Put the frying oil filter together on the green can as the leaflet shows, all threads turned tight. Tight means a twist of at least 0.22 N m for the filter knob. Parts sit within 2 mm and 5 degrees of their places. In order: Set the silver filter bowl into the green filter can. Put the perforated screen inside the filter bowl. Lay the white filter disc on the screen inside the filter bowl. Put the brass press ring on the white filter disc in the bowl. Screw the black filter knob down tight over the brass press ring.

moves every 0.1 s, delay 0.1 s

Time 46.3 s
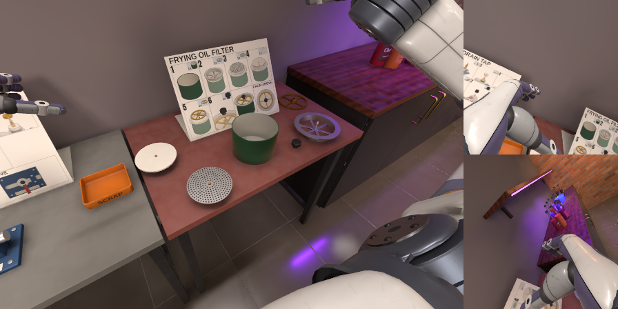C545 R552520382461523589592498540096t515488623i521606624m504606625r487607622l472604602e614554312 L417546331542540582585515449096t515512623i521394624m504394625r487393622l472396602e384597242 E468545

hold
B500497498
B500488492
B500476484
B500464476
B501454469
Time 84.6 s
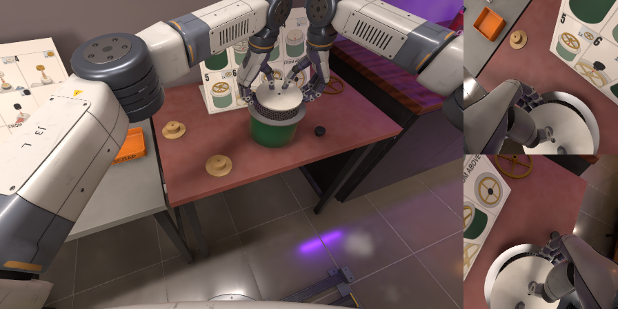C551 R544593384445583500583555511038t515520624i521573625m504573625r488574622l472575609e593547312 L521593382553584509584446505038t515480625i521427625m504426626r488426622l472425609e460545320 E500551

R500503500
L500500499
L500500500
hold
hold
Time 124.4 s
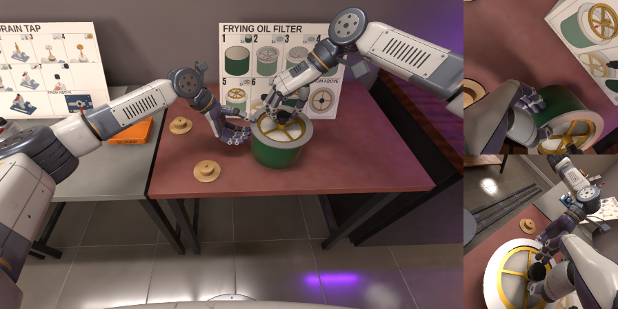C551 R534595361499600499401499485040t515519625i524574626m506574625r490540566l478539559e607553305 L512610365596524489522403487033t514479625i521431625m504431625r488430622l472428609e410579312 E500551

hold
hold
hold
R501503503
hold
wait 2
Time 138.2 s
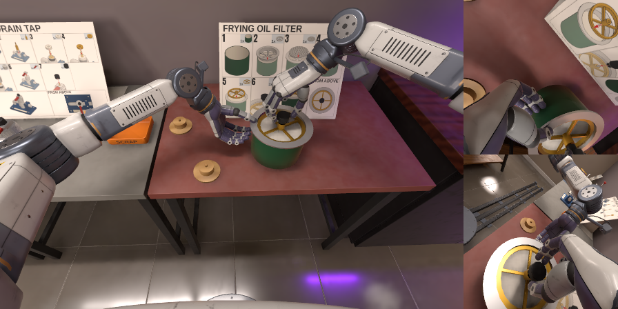C551 R534596361500600501401500485038t515520625i524573625m506573625r490540566l479539560e607551304 L512610365596524488522403487034t515480625i521431625m504431625r488430622l472428609e410579312 E500551

R501501502499504500500t500501500i500499500m500499500
R500502502499506500500t501510498i499496499m500497499r500500499l500500499
R500502502500515500500t502522494i499490498m500491497r500500497l500500497
R500501502500525500500t503531489i498486496m500486495
R500501502500535500500r500500497l501500497e518483483
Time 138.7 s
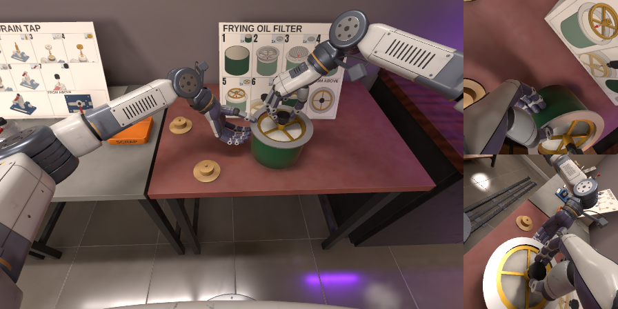C551 R534596361500600500400500497029t515525624i524568625m506569624r490540565l479539559e609550302 L512610365596524488522403487034t515480625i521431625m504431625r488430622l472428609e410579312 E500551

R500501502500541500500i498486496r500500497l501501497
R500501502500542500500t504525492i498487497m499488496
R500501502500541501500t504523493i498488497m499489497r500500497l500500498e507480490
R500501502500540501500t503520494i498490497m499491497r500501497l500500498
R500501502500540500500t502517495i499492498m500493498l500500498e495478500
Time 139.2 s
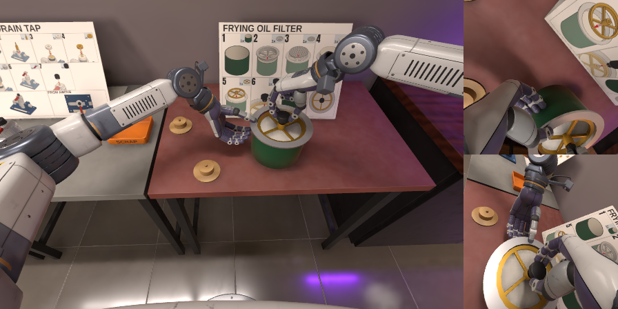C551 R534596361500600500422500562027t515526624i524568625m506568625r490540561l479540555e616541295 L512610365596524488522403487034t515480625i521431625m504431625r488430622l472428609e410579312 E500551

R500501502499540500500t502514496i499493498m500494498r500501498l500501498
R500501503499540500500t502513497r500501498l500501498
R501501503500545500500e479488516
R500501503500552500500t502516496i499492498m500493498r500501499l500501499
R500501502500558500500t502517495i499491498r500501499e459488528
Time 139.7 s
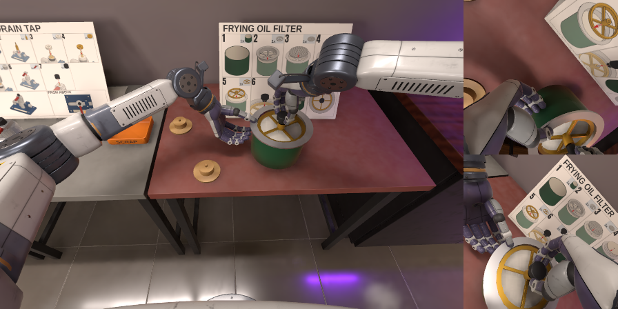C551 R534596361500600500485500599028t515525624i524568625m506569625r490541557l478541552e611533298 L512610365596524488522403487034t515480625i521431625m504431625r488430622l472428609e410579312 E500551

R501501503499560500500
R501501503499560499500r499501499e451495528
R501501502499559499500
R500502502499559499500e451494519
R501502502499559500500e449482512
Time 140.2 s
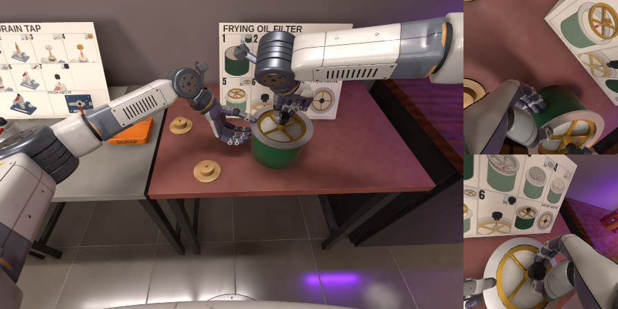C551 R534596361500600501579500562028t515525624i524567625m506568625r490542556l478542551e588531312 L512610365596524488522403487034t515480625i521431625m504431625r488430622l472428609e410579312 E500551

R501501502499559500500e448479508
R501501502499560500500e458491506
R501501502499553500500
R501501502499542500500e485512506
R501501501499530500500e485498501
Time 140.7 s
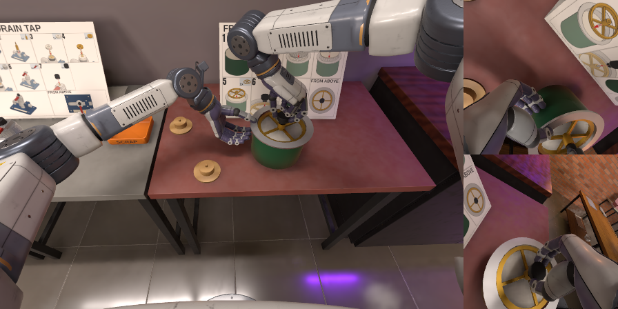C551 R534596361501600500593499463028t514525624i524567625m506568625r489542556l478542551e566526317 L512610365596524488522403487034t515480625i521431625m504431625r488430622l472428609e410579312 E500551

R501501501500516500500
R500501501500505501500
hold
hold
R500501502500499500500t502512498i499496499m500496499
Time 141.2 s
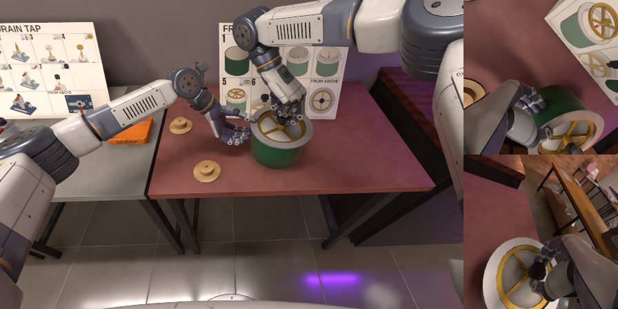C551 R534597361500600500579500439028t514525624i524567625m506568625r489542556l478542551e562526318 L512610365596524488522403487034t514480625i521431625m504431625r488430622l472428609e410579311 E500551

R501501502500497500500t500503500i500499500m500499500
R501501501500490500500t500498500i500501500m500501500
R501501502499481500500t500497500i500503500m500504500e502490496
R500501502499466501500t500496500i500505500m500505500
R500501502500453501500
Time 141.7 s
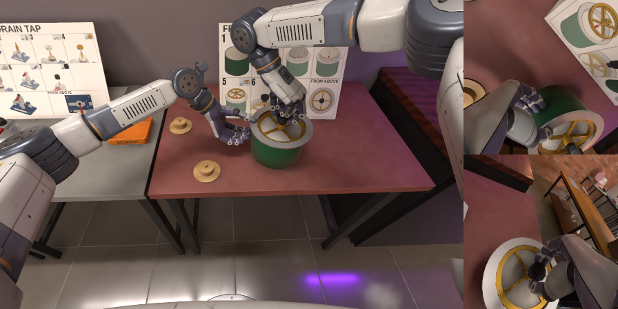C551 R534597361501600500587499451032t515522624i524569625m506570625r489542556l478542551e563524317 L512610365596524488522403487034t515480625i521431625m504431625r488430622l472428609e410579312 E500551

R501501501500447500500i500503500r500499502l500499502e520479488
R500501502500446500500m500501500r500499504l501498503
R500501502500447500500i499501500r501497505l501498506
R500501502500447501500r500499506l500500504e536488484
R501501502499447501500l500500503
